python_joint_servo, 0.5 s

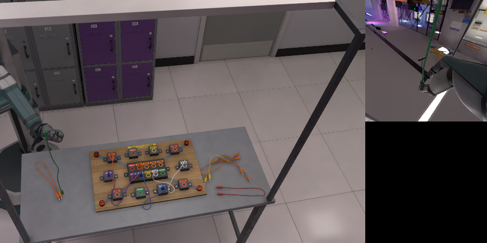R joints -94 47 74 -74 -135, 40 760 584, 40 32 86, -62 78 0, 1, tips 13 35 124, 16 58 125, 6 45 65. Torso joints 744. Base. Camera 357 1727 1846, -48 -42 -77, -75 66 10
arm.servo_j([-1.642, 0.827, 1.291, -1.296, -2.357])
arm.gripper.move(0.001)
arm.move_thumb(0.013, 0.035, 0.124)
arm.move_index(0.016, 0.058, 0.125)
arm.move_middle(0.006, 0.045, 0.065)
torso.move(0.744)
base.move(0.000, 0.000, 0.000)

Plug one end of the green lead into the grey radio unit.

arm.servo_j([-1.641, 0.826, 1.290, -1.294, -2.357])
arm.gripper.move(0.000)
arm.move_thumb(0.014, 0.040, 0.123)
arm.move_index(0.017, 0.052, 0.123)
arm.move_middle(0.006, 0.045, 0.064)
base.move(-0.008, 0.000, -0.067)
